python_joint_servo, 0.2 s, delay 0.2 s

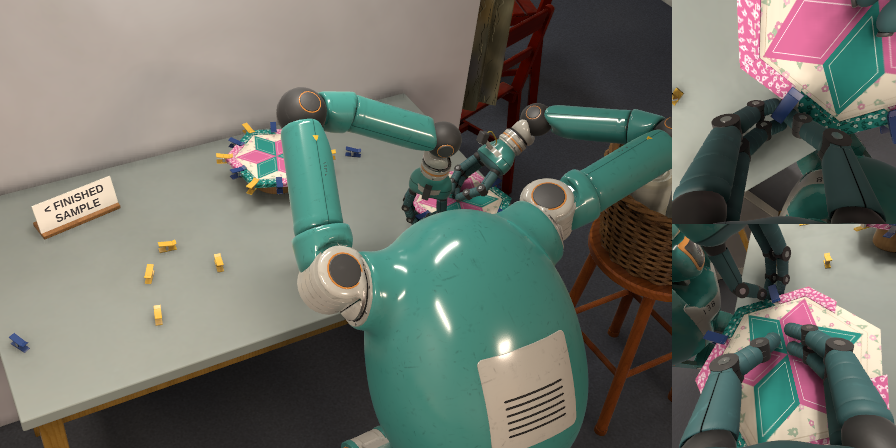R joints 127 119 -106 130 153 -56 14, 349 -211 891, -7 82 -57, 99 -1 -13, 5, tips 0 -13 146, 12 8 147, -12 10 146. L joints 152 26 -90 111 110 -74 157, 324 -102 871, 12 3 -99, -71 -69 -10, 0, tips 0 7 146, 12 -11 148, -12 -3 146. Torso joints 324. Base. Camera -890 783 2182, 65 -36 -67, -45 -89 5
right.servo_j([2.223, 2.070, -1.852, 2.275, 2.671, -0.976, 0.250])
right.gripper.move(0.005)
right.move_thumb(0.000, -0.013, 0.146)
right.move_index(0.012, 0.008, 0.147)
right.move_middle(-0.012, 0.010, 0.146)
left.servo_j([2.645, 0.457, -1.563, 1.945, 1.911, -1.289, 2.737])
left.gripper.move(0.000)
left.move_thumb(0.000, 0.007, 0.146)
left.move_index(0.012, -0.011, 0.148)
left.move_middle(-0.012, -0.003, 0.146)
torso.move(0.324)
base.move(0.000, 0.000, 0.000)

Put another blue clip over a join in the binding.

right.servo_j([2.229, 2.077, -1.836, 2.277, 2.675, -0.989, 0.267])
right.gripper.move(0.106)
right.move_thumb(0.000, -0.064, 0.146)
right.move_index(0.012, 0.059, 0.147)
right.move_middle(-0.012, 0.061, 0.147)
left.servo_j([2.642, 0.495, -1.562, 1.998, 1.905, -1.283, 2.750])
left.gripper.move(0.011)
left.move_thumb(0.000, 0.016, 0.145)
left.move_index(0.012, -0.020, 0.147)
left.move_middle(-0.012, -0.013, 0.146)
base.move(0.000, 0.000, 0.001)
